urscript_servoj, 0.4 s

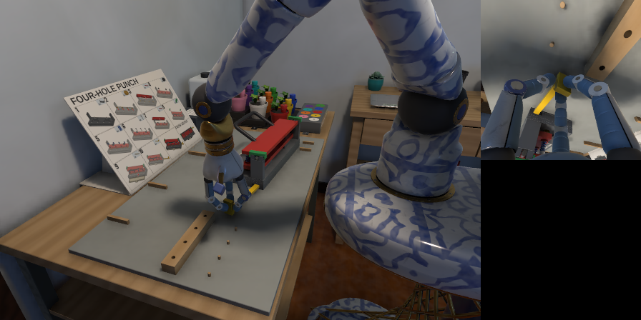R joints -53 38 -40 115 27 42 9, 438 115 51, -5 -13 -99, 98 -21 -2, 13, tips 0 -18 147, 9 7 147, -12 7 147. Torso joints 521. Base. Camera 211 643 453, 31 -84 -45, -94 -34 -3
servoj([-0.9300, 0.6710, -0.7041, 2.0065, 0.4630, 0.7372, 0.1623])
rq_move(232)
set_thumb([0.000, -0.018, 0.147])
set_index([0.009, 0.007, 0.147])
set_middle([-0.012, 0.007, 0.147])
set_torso([0.521])
set_base([0.000, 0.000, 0.0000])

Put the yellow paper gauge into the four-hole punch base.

servoj([-0.9322, 0.6559, -0.6869, 2.0231, 0.4398, 0.7140, 0.1103])
rq_move(255)
set_thumb([0.000, -0.017, 0.147])
set_index([-0.001, 0.005, 0.143])
set_middle([0.000, 0.005, 0.142])
set_base([0.000, 0.000, -0.0001])
